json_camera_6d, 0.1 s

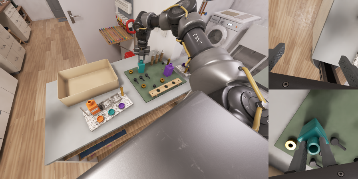R 57 -228 784, 0 60 80, 99 13 -10, 25. L -561 110 339, 0 60 80, 83 -45 34, 110. Base. Head -34 53. Camera 605, 0 -60 -80
{"right": {"position": [0.057, -0.228, 0.784], "rotation": [0.168, -0.786, 0.595, 0.986, 0.135, -0.100], "gripper": 0.025}, "left": {"position": [-0.561, 0.110, 0.339], "rotation": [-0.561, -0.660, 0.500, 0.828, -0.447, 0.339], "gripper": 0.110}, "base": [0.000, 0.000, 0.000], "head": [-0.596, 0.922]}

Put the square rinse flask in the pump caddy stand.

{"right": {"position": [0.057, -0.228, 0.784], "rotation": [0.168, -0.786, 0.595, 0.986, 0.135, -0.100], "gripper": 0.018}, "left": {"position": [-0.561, 0.110, 0.339], "rotation": [-0.561, -0.660, 0.500, 0.828, -0.447, 0.339], "gripper": 0.110}, "base": [0.000, 0.000, 0.000], "head": [-0.595, 0.922]}
